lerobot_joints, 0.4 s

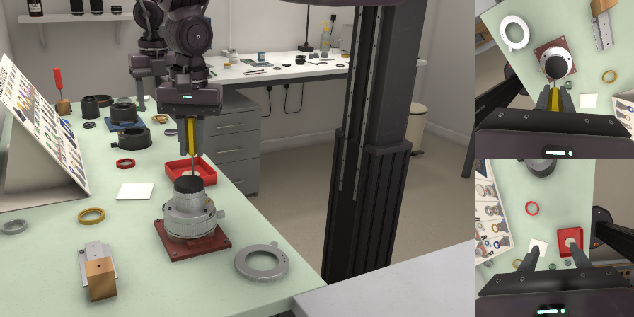R joints 88 49 -115 114 -66 -12 64, 386 -199 182, 1 0 -100, -100 1 -1, 62. L joints 92 21 -121 106 -61 -7 54, 388 70 169, 0 0 -100, 88 -48 0, 20. Torso joints 917. Base. Camera 611 774 471, -38 -84 -40, -91 41 1
{"right_j1.pos": 87.8, "right_j2.pos": 49.1, "right_j3.pos": -114.6, "right_j4.pos": 114.4, "right_j5.pos": -66.2, "right_j6.pos": -12.3, "right_j7.pos": 63.5, "right_grip.pos": 57, "left_j1.pos": 91.5, "left_j2.pos": 21.2, "left_j3.pos": -120.6, "left_j4.pos": 105.9, "left_j5.pos": -60.6, "left_j6.pos": -6.8, "left_j7.pos": 53.9, "left_grip.pos": 18, "t1.pos": 916.8, "forward.pos": 0.0, "left.pos": 0.0, "turn_left.pos": 0.0}

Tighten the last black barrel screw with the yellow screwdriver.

{"right_j1.pos": 87.5, "right_j2.pos": 49.0, "right_j3.pos": -114.7, "right_j4.pos": 114.1, "right_j5.pos": -65.9, "right_j6.pos": -12.5, "right_j7.pos": 63.3, "right_grip.pos": 57, "left_j1.pos": 95.5, "left_j2.pos": 17.7, "left_j3.pos": -126.4, "left_j4.pos": 105.5, "left_j5.pos": -55.1, "left_j6.pos": -3.8, "left_j7.pos": 1.1, "left_grip.pos": 0, "t1.pos": 919.1, "forward.pos": -0.2, "left.pos": -0.1, "turn_left.pos": 0.0}
